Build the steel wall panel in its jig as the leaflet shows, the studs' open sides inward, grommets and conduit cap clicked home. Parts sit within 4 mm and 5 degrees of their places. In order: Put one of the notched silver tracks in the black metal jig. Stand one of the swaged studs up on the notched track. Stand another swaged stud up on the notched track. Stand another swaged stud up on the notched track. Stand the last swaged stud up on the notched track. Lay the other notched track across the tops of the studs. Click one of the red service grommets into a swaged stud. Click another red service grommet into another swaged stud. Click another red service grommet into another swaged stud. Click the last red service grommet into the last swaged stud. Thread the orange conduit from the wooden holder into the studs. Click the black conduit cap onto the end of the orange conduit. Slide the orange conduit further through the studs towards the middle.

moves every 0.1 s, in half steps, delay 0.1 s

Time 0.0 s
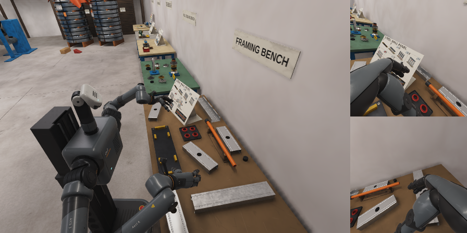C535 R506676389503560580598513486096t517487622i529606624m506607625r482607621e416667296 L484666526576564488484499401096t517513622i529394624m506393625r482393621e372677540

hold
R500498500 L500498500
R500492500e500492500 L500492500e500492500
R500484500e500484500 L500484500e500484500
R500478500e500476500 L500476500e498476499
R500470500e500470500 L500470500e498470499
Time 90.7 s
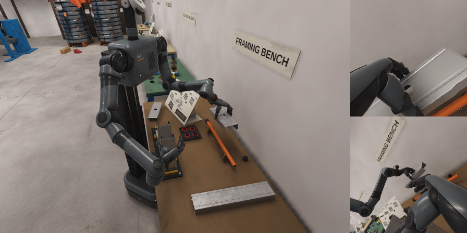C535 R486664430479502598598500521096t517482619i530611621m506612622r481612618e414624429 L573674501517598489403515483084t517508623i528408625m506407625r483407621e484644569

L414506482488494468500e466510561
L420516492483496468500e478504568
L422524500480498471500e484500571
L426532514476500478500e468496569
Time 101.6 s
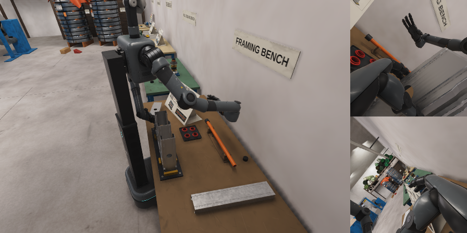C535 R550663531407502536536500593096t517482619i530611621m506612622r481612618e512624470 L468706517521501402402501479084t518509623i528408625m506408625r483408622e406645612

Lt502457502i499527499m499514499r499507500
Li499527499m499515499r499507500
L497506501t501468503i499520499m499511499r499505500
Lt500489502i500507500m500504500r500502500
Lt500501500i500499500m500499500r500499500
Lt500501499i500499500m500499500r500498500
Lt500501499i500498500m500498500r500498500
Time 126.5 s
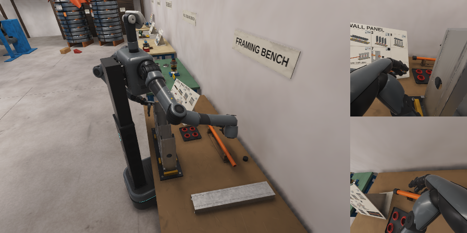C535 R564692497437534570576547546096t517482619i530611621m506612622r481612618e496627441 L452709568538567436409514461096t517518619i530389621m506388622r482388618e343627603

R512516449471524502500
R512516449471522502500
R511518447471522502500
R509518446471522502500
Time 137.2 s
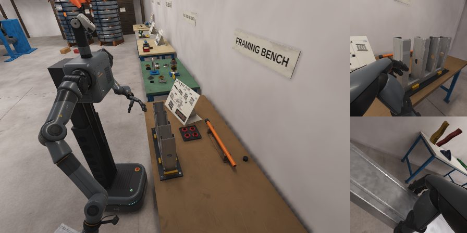C535 R408719321500600500462500407085t517497624i528600625m506598625r483598621e365619398 L414695556503573432402517513096t517518619i530389621m506388622r482388618e328616633

Ri499477503r500492501
Ri499477503r500492501
R499494502i499477503r500492501 B500500500
R510478506503496502500i499477503r500492501
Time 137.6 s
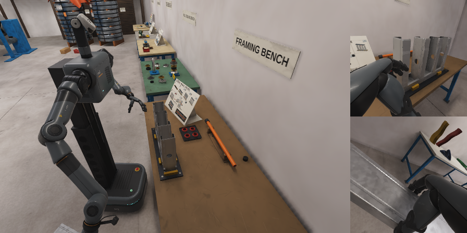C535 R408720321500600500462500407085t517497624i528600625m506598625r483598621e365619398 L415695555503573432402516513096t517518619i530389621m506388622r482388618e328616633

R531460510509490505500i499477503r500492501
R557450520514486508500i499477503r500492501
R578454532520482509500i499477503r500492501
R589456538522480510500i499477503r500492501
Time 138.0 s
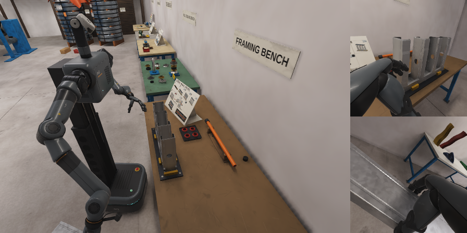C535 R414713323496600506468504405085t517498624i528600625m506598625r483598621e366616396 L414695555503573432402517513096t517518619i530389621m506388622r482388618e328616633

R588460544522482510500i499477503r500492501
R583462548521482507500i499477503r500492501
R581462552518480505500i499477503r500492501
R579460555516480504500i499477503m500483499r500492501
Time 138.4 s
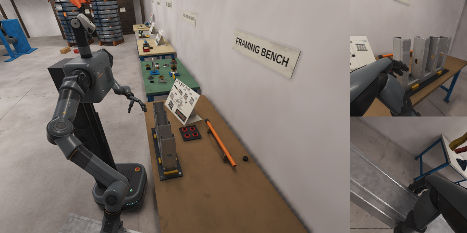C535 R433705333488597521480518404085t517498624i528600625m506598625r483598621e376615397 L415695555503573432402516513096t517518619i530389621m506388622r482388618e328616633

R577460559515480502500i499477503r500492501
R574460561513480501500i499477503r500492501
R570460564512480500500i499477503r500492501
R566458566512480500500i499477503r500493501e524486502
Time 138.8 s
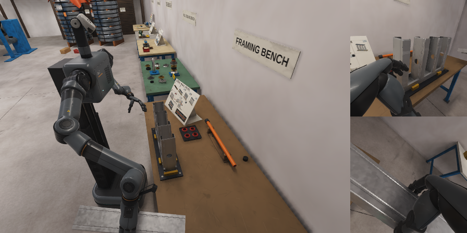C535 R450698345483594529495529404085t517498624i528600625m506598625r483598621e383615398 L415695555503573432402516513096t517518619i530389621m506388622r482388618e328616633

R562458569511480497500i499477503r500492501e521484500
R561456572509480496500i499477503r500492501
R556456577507480495500i499477503r500492501
R553456577506478494500i499477503r500493501
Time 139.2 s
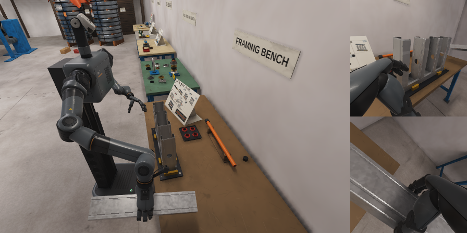C535 R464689360479592533510536407085t517498624i528600625m506598625r483598621e387612398 L415695555503573432402516513096t517518619i530389621m506388622r482388618e328616633

R548456579506478494500i499477503r500493501
R546454582507478492500i500477503r500493501
R542454585505476491500i500477503r500493501
R537456587503476490500i500477503r500493501
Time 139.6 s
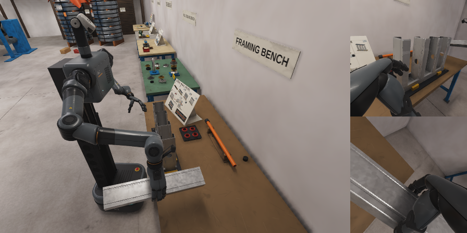C535 R475680378478592534527539412085t517498624i528600625m506598625r483598622e389611398 L415695555503573432402516513096t517518619i530389621m506388622r482388618e328616633

R532456586503476490500i500477503r500493501
R528456589501476489500i500477503r500493501e504488497
R527456592501474489500i500477503r500493501e505488498
R521458594501474489500i500477503r500493501e504494500
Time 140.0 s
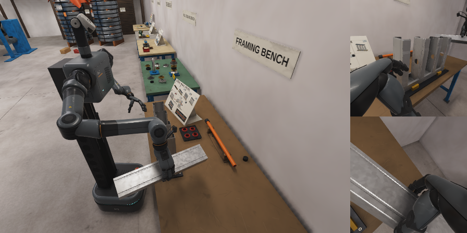C535 R483672396479593531545537419085t517498624i528600625m506598625r483598622e389609398 L415695555503573432402516513096t517518619i530389621m506388622r482388618e328616633

R517458594500474488500i500477503r500493501e506496501
R514460595498472487500i500477503r500493501e506496501
R510460597498472487500i500477503r500493501
R505462599498472487500i500477503r500493501
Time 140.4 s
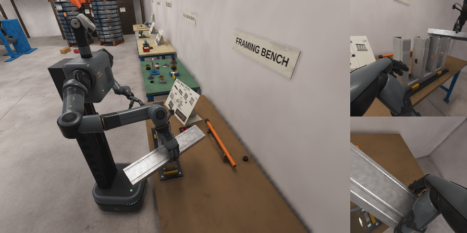C535 R487663417482595526564531430085t516498624i528600625m506598625r483598622e390608398 L415695555503573432402516513096t517518619i530389621m506388622r482388618e328616633

R500464598498470487500i500477503r500493501
R498466599498468487500i500477503r500493501
R495468600498468487500i500477503r500493501
R489472599498468487500i500477503r500493501
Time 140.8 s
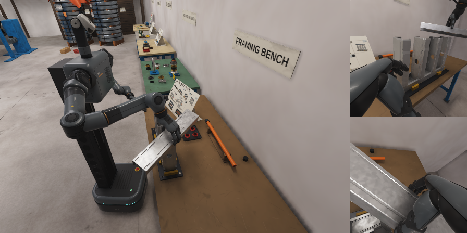C535 R488656438486597520581522446085t516498624i528600625m506598625r483599622e393609399 L415695555503573432402516513096t517518619i530389621m506388622r482388618e328616633

R485474597495468488500i500477503r500493501
R482478598495468488500i500477503r500493501
R481482597495466488500i500477503r500493501e524510514
R475486594494466490500i500477503r500493501e524510514
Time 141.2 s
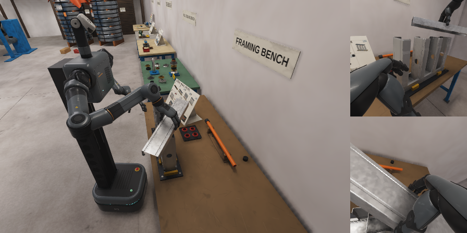C535 R485651459491599514593513467085t516498624i528600625m506598625r483598622e397612402 L415695555503573432402516513096t517518619i530389621m506388622r482388618e328616633

R473490590494466490500i500477503r500493501e525514516
R471496589494466490500i500477503r500493501e526516519
R469500586495466493500i500477503r500493501e527518522
R466510582494466494500i500477503r500493501e526520523
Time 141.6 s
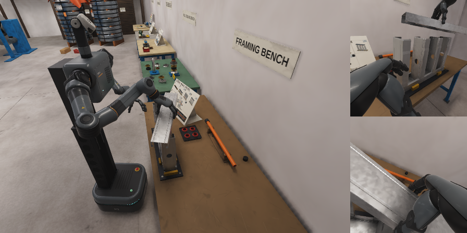C535 R480650479497600507600504491085t516498624i528600625m506598625r483598622e403615405 L415695556503573432402516513096t517518619i530389621m506388622r482388618e328616633

R466520577494466494500i500477503r499493501e522522522
R471530561494472494500i500477503r499493501e515520518
R478538540497480498500i500477503r499493501
R487528520498488499500i500477503r499493501
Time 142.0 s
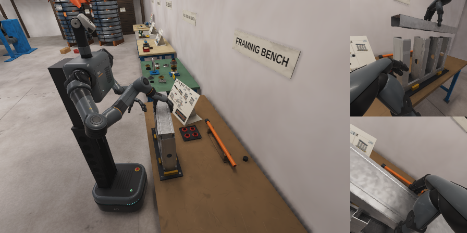C535 R474654495500600501599500515085t516498624i528600625m506598625r483598622e408620410 L415695556503573432402516513096t517518619i530389621m506388622r482388618e328616633

Ri500477503r499493501
Ri500477503r499493501
Ri500477503r499493501
Ri500477503r499493501
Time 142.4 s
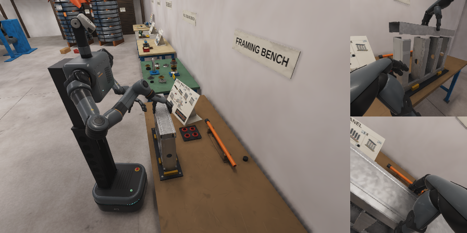C535 R472658498501600501598499521085t516498624i528600625m506598625r483598622e408622411 L415695555503573432402516513096t517518619i530389621m506388622r482388618e328616633

R499500502498500499500i500477503r499493501
R497504501497500498500i500477503m499482500r499493500
R498508499i500477503m499482500r499493500
R498514499i500477503m499482500r499493501
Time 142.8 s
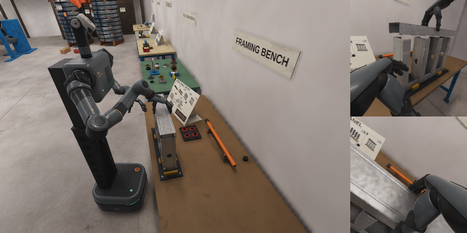C535 R472659498501600500598499521085t516498624i528600625m506598625r483598622e408622411 L415695556503573432402516513096t517518619i530389621m506388622r482388618e328616633

R497516501i500477503m499482499r500492501
R499512502i500477503m499482499r499492501
R499508502i500477503m499482499r499493501
R500508500i500477503m499482499r499493501
